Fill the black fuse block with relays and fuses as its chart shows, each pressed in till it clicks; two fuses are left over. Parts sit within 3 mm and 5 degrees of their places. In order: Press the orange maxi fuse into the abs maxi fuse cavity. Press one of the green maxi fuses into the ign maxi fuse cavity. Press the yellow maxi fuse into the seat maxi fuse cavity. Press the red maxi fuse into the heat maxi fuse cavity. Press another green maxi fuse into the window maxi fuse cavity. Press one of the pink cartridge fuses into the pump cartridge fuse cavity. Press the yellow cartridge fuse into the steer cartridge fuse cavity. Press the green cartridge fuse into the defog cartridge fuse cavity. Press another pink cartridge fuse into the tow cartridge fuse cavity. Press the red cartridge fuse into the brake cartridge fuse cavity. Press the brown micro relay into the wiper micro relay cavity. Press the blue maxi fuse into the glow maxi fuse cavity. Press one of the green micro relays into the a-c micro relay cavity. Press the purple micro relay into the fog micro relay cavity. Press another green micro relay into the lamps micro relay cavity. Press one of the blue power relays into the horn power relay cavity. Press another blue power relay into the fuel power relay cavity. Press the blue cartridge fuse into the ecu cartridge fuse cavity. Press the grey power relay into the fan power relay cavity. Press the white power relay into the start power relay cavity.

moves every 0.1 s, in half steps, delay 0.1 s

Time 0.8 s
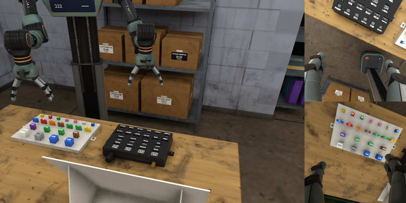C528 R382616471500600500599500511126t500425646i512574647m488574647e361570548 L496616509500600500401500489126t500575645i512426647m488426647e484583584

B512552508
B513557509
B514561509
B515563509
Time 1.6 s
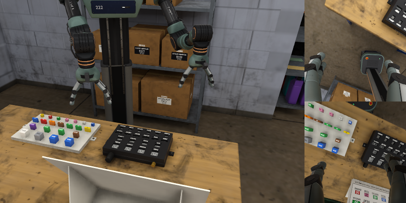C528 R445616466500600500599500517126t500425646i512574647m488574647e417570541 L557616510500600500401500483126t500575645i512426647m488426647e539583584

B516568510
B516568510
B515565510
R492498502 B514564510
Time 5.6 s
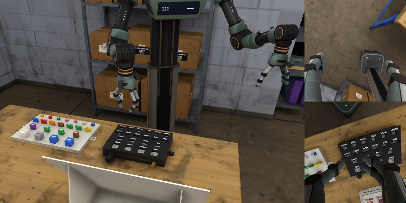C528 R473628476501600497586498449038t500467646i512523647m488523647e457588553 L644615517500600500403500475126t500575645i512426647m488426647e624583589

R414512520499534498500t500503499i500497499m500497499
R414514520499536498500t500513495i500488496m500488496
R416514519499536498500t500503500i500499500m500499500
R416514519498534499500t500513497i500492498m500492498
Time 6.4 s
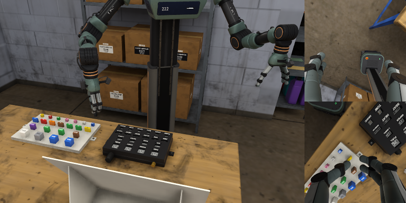C528 R436635483501600494548495413021t500480645i512518646m488518646e422574565 L644615517500600500403500475126t500575645i512426647m488426647e624583589

R418514519498532501500
R418516519498532499500
R416518519498532499500
R417518521499530498500
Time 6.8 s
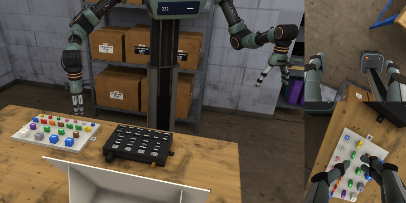C528 R417639487500600493525493403023t500479646i512519647m488519647e411564568 L644615517500600500403500475126t500575645i512426647m488426647e624583589

R418518520500530500500
R420520518498528501500
R420524518498528501500
R420528520498526501500
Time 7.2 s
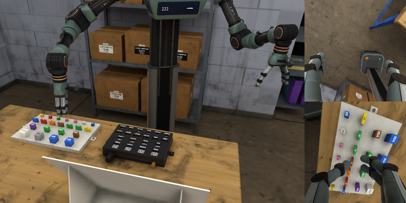C528 R399644491499600493503493400023t500479646i512519647m488519647e407558570 L644615517500600500403500475126t500575645i512426647m488426647e624583589

R428530518498524499500
R438532515500524500500
R453534512500522500500
R473530508498520501500
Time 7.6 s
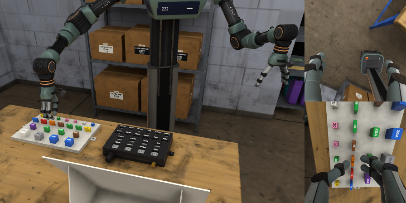C528 R384651494499600493484492402023t500479646i512519647m488519647e409560567 L644615517500600500403500475126t500575645i512426647m488426647e624583589

R489520505498516501500
R497510505499510502500
hold
hold
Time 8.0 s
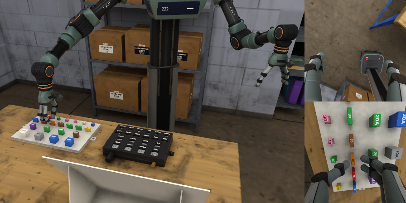C528 R381656494497600492474491404023t500479646i512519647m488519647e412563565 L644615517500600500403500475126t500575645i512426647m488426647e624583589

R501498502500500500500
hold
hold
hold
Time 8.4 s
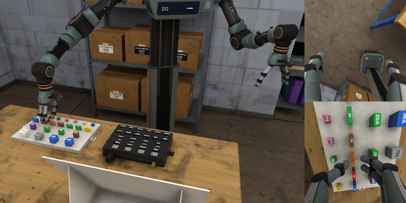C528 R381656494497600492474491404023t500479646i512519647m488519647e412563565 L644615517500600500403500475126t500575645i512426647m488426647e624583589

hold
R503494503
R504494505
hold
hold
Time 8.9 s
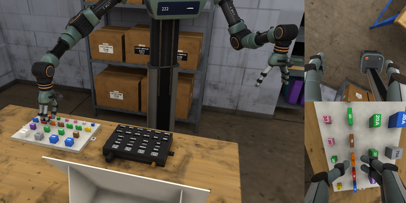C528 R381656495497600492474492404023t500479646i512519647m488519647e412563565 L644615517500600500403500475126t500575645i512426647m488426647e624583589

hold
R500498508
R500500515
R502500512
hold
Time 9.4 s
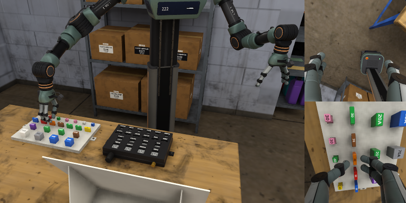C528 R381656496497600492474492404023t500479646i512519647m488519647e411563567 L644615517500600500403500475126t500575645i512426647m488426647e624583589

hold
hold
R501512502t500505500i500495500m500495500
R501526502
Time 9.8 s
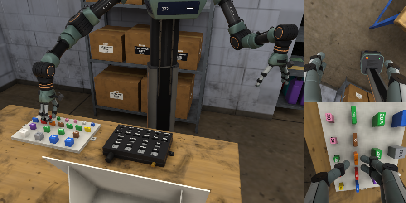C528 R381656496497600492474491404022t500480646i512519647m488519647e411563567 L644615517500600500403500475126t500575645i512426647m488426647e624583589

R502522501t500506500i500495500m500495500
R501510504t500505500i500495500m500495500
R501502504t500505500i500495500m500495500
Rt500505500i500495500m500495500
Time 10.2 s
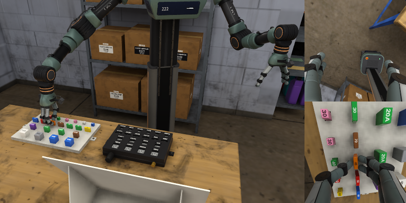C528 R381661496497600492474492404009t500487646i512513647m488513647e414566565 L644615516500600500403500475126t500575645i512426647m488426647e624583589

Rt500501500i500495500m500495500
Rt500504498i500497499m500497499
Rt500509496i500494497m500494497
Rt500514493i500491495m500491495
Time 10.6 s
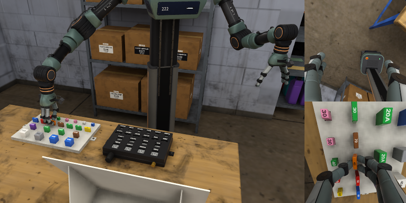C528 R381661496497600492474491404006t500488646i512511647m488511647e414566565 L644615517500600500403500475126t500575645i512426647m488426647e624583589

R501490504
R501482504t500513494i500490496m500490496
R501472502
R501468502t500512495
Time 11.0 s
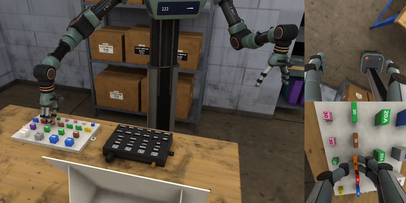C528 R381659496497600492474491404004t500490645i512511646m488511646e413565566 L644615517500600500403500475126t500575645i512426647m488426647e624583589

R501476502
hold
hold
hold
R509478502
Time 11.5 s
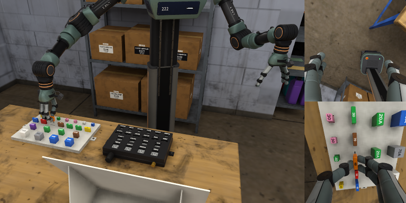C528 R381655496497600492474491404004t500490645i512511646m488511647e410562567 L644615517500600500403500475126t500575645i512426647m488426647e624583589

R520458498
R545448491
R574450484
R594466478502500499500
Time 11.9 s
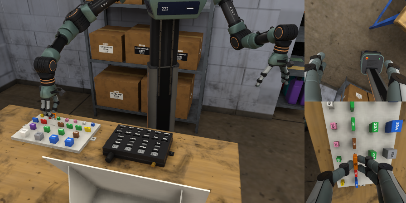C528 R386649495497600492474491404004t500490645i512511646m488511647e406557570 L644615517500600500403500475126t500575645i512426647m488426647e624583589

R601484474504500499500
R606494472
R603496473502500499500
R603498475502500499500
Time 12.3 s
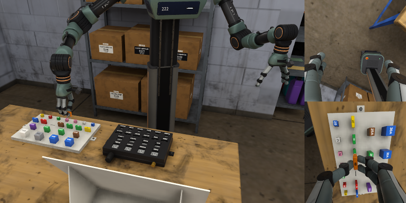C528 R407644489497600493474493404004t500490645i512511646m488511647e410562569 L644615517500600500403500475126t500575645i512426647m488426647e624583589

R601498476502500499500
R603498473502500499500
R603498473502500501500
R605498473502500501500
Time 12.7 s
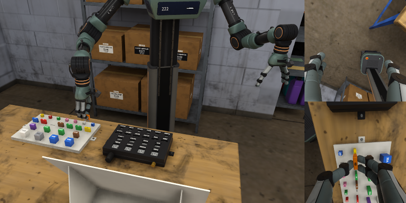C528 R429644483498600495474495404004t500490645i512511646m488511647e423575565 L644615517500600500403500475126t500575645i512426647m488426647e624583589

R603498473
R605498473502500499500
R603498475
R601498476502500501500
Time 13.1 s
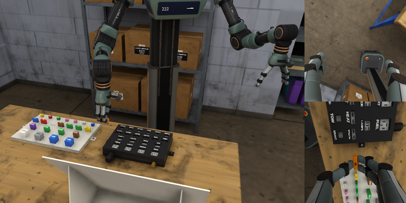C528 R452644477497600497474496403004t500490645i512511646m488511647e443585558 L644615517500600500403500475126t500575645i512426647m488426647e624583589

R601498474
R603498473502500499500
R601498474502500499500
R601498474502500499500
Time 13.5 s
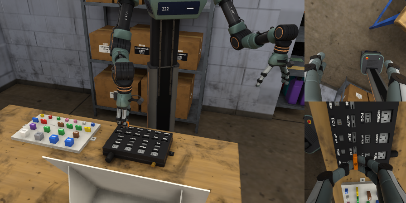C528 R475644471497600499474498403004t500490645i512511646m488511647e463587550 L644615517500600500403500475126t500575645i512426647m488426647e624583589

R601498474
R603498473500500500500
R599500476
R592510479
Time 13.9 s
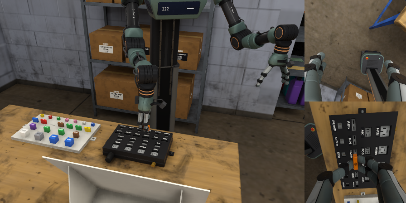C528 R497645464497600500474500403004t500490645i512511646m488511647e481583542 L644616517500600500403500475126t500575645i512426647m488426647e624583589

R576520481
R545526489
R518526497t500511495i500489495m500489495
R502516501
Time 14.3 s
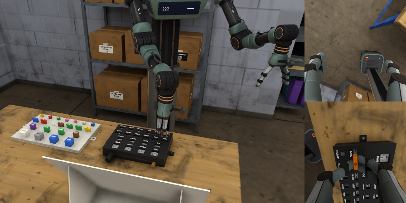C528 R514649460496600501474500403004t500490645i512511646m488511647e492575535 L644616517500600500403500475126t500575645i512426647m488426647e624583589

R499502502
hold
hold
hold
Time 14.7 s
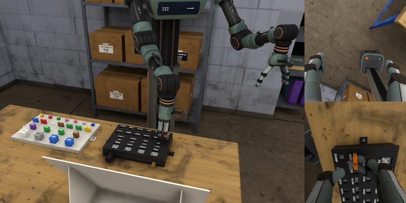C528 R514651460497600500474499403004t500490645i512511646m488511646e493574534 L644615517500600500403500475126t500575645i512426647m488426647e624583589

hold
R496498501
R494498502
R494498502
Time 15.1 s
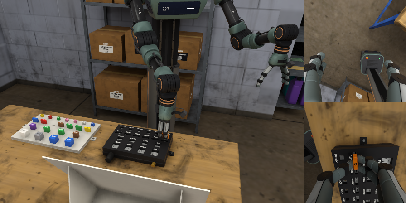C528 R514651460497600500474499403004t500490645i512511646m488511646e493574534 L644616517500600500403500475126t500575645i512426647m488426647e624583589

hold
hold
hold
R499504504
R501512504
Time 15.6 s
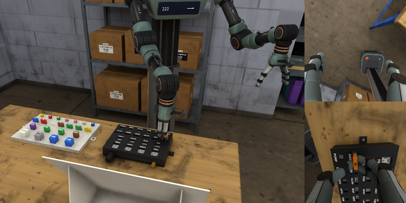C528 R514651460497600500474499403004t500490645i512511646m488511646e493574534 L644616517500600500403500475126t500575645i512426647m488426647e624583589

R501510504
R499506502
R497506505
R497508503
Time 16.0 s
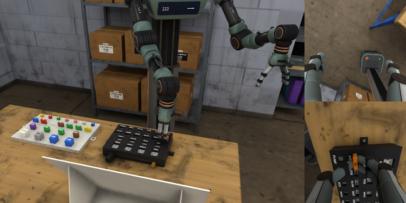C528 R514654460497600500474499403004t500490645i512511646m488511646e493573533 L644616517500600500403500475126t500575645i512426647m488426647e624583589

hold
hold
hold
hold
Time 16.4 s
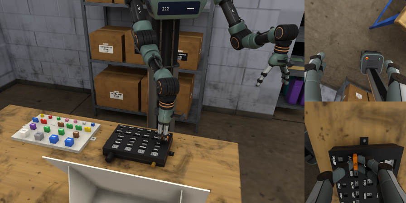C528 R514655460497600500474499403004t500490645i512511646m488511646e493573533 L644615517500600500403500475126t500575645i512426647m488426647e624583589

R497506505
R497510505
hold
hold
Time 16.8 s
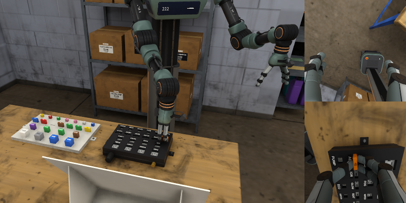C528 R514655460497600500474499403004t500490645i512510646m488510646e493572532 L644615517500600500403500475126t500575645i512426647m488426647e624583589

R499500502t500508497i500492497m500492497
R499496502t500503499i500497499m500497499
R501496502498500501500t500499500i500501500m500501500
R501494502494500500500t500498500i500502500m500502500
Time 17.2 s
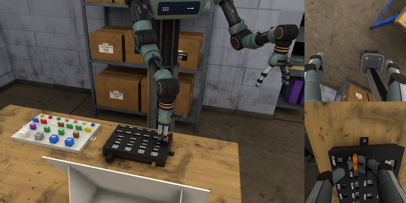C528 R514655460497600500474499403005t500489645i512511646m488511646e493572532 L644616517500600500403500475126t500575645i512426647m488426647e624583589

R503490503489498499500t500497500i500503500m500503500
R504488505487496498500t500497500i500504500m500504500
R501490504491498498500i500503500m500503500
R499496502t500497500
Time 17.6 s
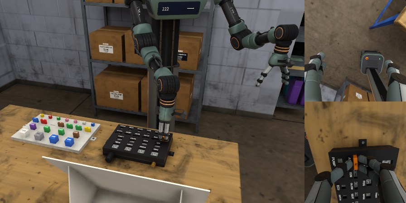C528 R515654460498600492476492403012t500485646i512515646m488515646e493577538 L644615517500600500403500475126t500575645i512426647m488426647e624583589

Ri500501500m500501500
Ri500501500m500501500
Rt500505500i500496500m500496500
R497498503m500495500
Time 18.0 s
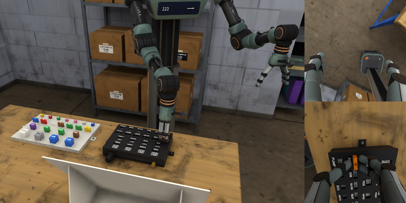C528 R515654459498600492475492403016t500483646i512516646m488516647e493578539 L644616517500600500403500475126t500575645i512426647m488426647e624583589

R497500503t500505500i500495500m500495500
Rt500505500i500495500m500495500
Rt500501500i500498500m500499500
Rt500508496i500494497m500494497
Rt500517491i500488494m500487494
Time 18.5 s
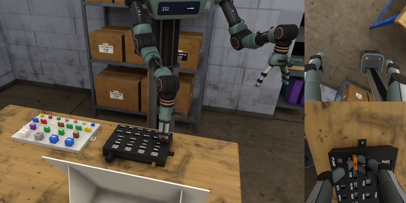C528 R515654459498600492475492403006t500488646i512512647m488511647e493578538 L644615517500600500403500475126t500575645i512426647m488426647e624583589

Rt500523487i500483492m500483492
hold
Rm500483492
R497506503t500521489
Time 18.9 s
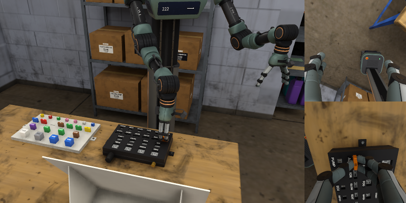C528 R515654459498600492475492403003t500490645i512511646m488510646e493578538 L644616517500600500403500475126t500575645i512426647m488426647e624583589

R495516506
R496524507
R494526508
R494524508
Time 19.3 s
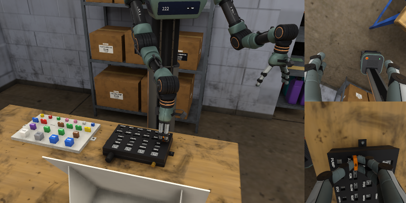C528 R515655459498600491475491404003t500490644i512511646m488510646e493577538 L644615517500600500403500475126t500575645i512426647m488426647e624583589

hold
hold
R495508504t500511495i500491497m500491497
R496498501t500501500i500499500m500499500
R498496501t500499500i500501500m500501500
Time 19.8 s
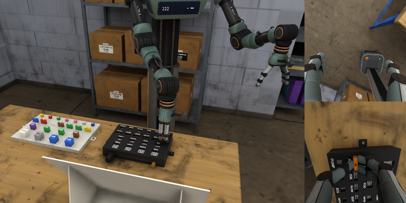C528 R515656460498600491475491404003t500490644i512511646m488511646e493577538 L644616517500600500403500475126t500575645i512426647m488426647e624583589

R497492503t500498500i500503500m500503500
R488478508t500497499i500504499m500504499
R476462509t500494500i500506500m500506500
R446464516t500493500m500506500
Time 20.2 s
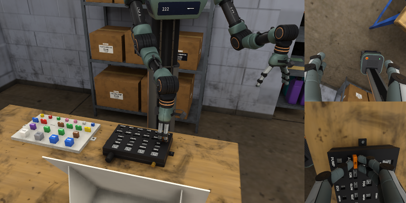C528 R514654460498600492475492403009t500487645i512513646m488513646e492579539 L644616516500600500403500475126t500575645i512426647m488426647e624583589

R420470524i500504501
R402482529
R396492529
R395498527
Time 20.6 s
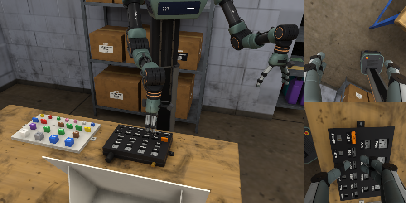C528 R499647464498600492475491403021t500480645i512518647m488519646e482586547 L644616517500600500403500475126t500575645i512426647m488426647e624583589

R396498529t500499501
R400498528
R400498530
R400498530
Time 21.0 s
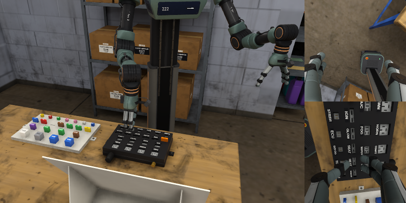C528 R476647470498600492475492403023t500479646i512519647m488519646e463589553 L644615517500600500403500475126t500575645i512426647m488426647e624583589

R396498529
R398498529
R398498529
R400498528
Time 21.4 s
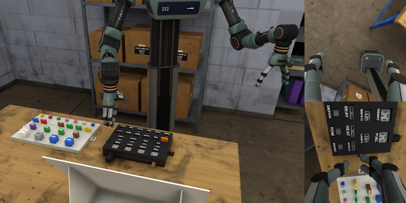C528 R454647476498600492475492403023t500479646i512519647m488519646e444586560 L644615517500600500403500475126t500575645i512426647m488426647e624583589

R402498529
R399500531
R400504530
R414514526
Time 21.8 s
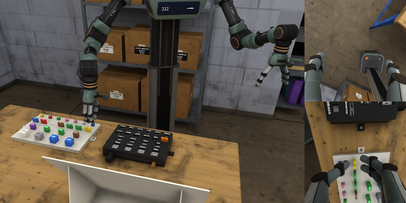C528 R432647482498600492475492403023t500479646i512519647m488519646e425577565 L644615517500600500403500475126t500575645i512426647m488426647e624583589

R427526522
R454530514
R478526509
R495514504
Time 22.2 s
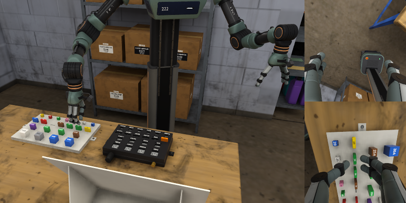C528 R416652486498600492475492403023t500479646i512519647m488519646e419572567 L644615517500600500403500475126t500575645i512426647m488426647e624583589

hold
hold
R501498504
hold
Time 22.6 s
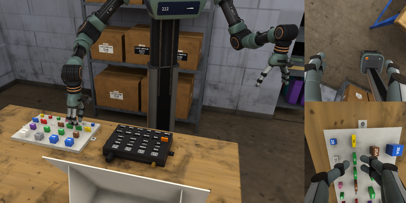C528 R416654486498600492475492403023t500479646i512519647m488519646e420573567 L644615517500600500403500475126t500575645i512426647m488426647e624583589

hold
hold
R502498501
hold
hold
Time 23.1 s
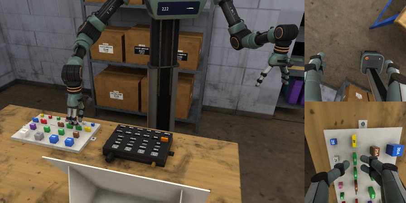C528 R416655486498600492475492403023t500479646i512519647m488519646e420573567 L644615517500600500403500475126t500575645i512426647m488426647e624583589

hold
R501514502t500506500i500495500m500496501
R501526502
R502522501t500506500i500495500m500495500
R500510500t500506500i500495500m500494500
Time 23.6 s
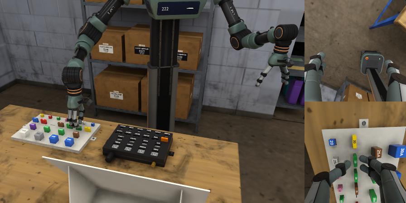C528 R416658486498600492475492403016t500483646i512516647m488517647e422574567 L644615517500600500403500475126t500575645i512426647m488426647e624583589

Rt500506500i500495500m500494500
Rt500506500i500495500m500494500
R501498504t500502499i500499499m500498499
Rt500506497i500496498m500495498
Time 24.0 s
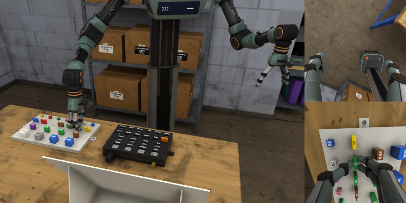C528 R416659486498600492475492403006t500488647i512511647m488512648e423575566 L644615517500600500403500475126t500575645i512426647m488426647e624583589

Rt500511494i500492496m500492496
Rt500514493i500489495m500490495
R501490502i500490496
R501482502m500490496
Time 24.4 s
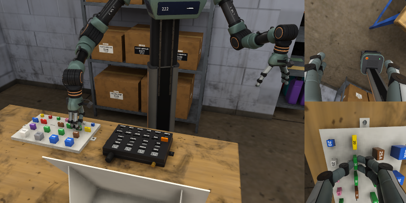C528 R416660486498600492475492403004t500490645i512511646m488511647e423575566 L644615517500600500403500475126t500575645i512426647m488426647e624583589

R501474502
R501470502
R501478502
hold
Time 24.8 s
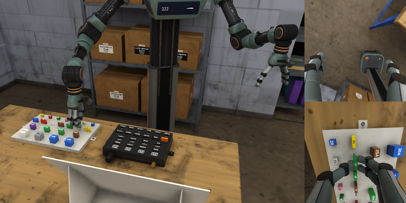C528 R416655486498600492475492403004t500490645i512511646m488511646e420573567 L644615517500600500403500475126t500575645i512426647m488426647e624583589

hold
R508478500
R522460497
R549454489
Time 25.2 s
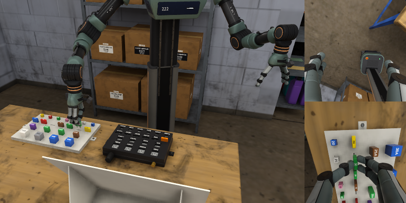C528 R417653486498600492475492404004t500490645i512511646m488511646e419572567 L644615517500600500403500475126t500575645i512426647m488426647e624583589

R576460481
R595472475
R603486475
R603494475
